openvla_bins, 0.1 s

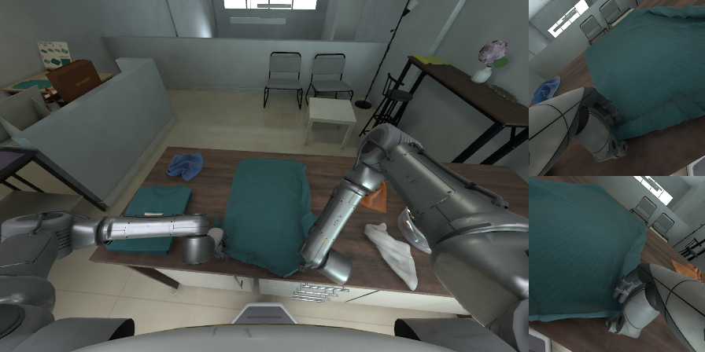R 188 332 713, -1 75 66, 8 -66 75, 35, tips 14 25 134, 25 76 136, 6 76 135, -11 76 131. L -178 303 734, -1 76 65, -9 65 -76, 35, tips 14 -25 134, 25 -76 135, 7 -76 135, -11 -76 131. Base. Head 0 49. Camera 1633, 0 -66 -75

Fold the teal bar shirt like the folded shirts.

128 127 125 128 128 128 98 128 126 128 128 130 128 128 130 128 128 131 127 127 126 125 128 128 128 99 127 130 128 128 126 128 128 126 128 128 126 128 128 128 128 128 128
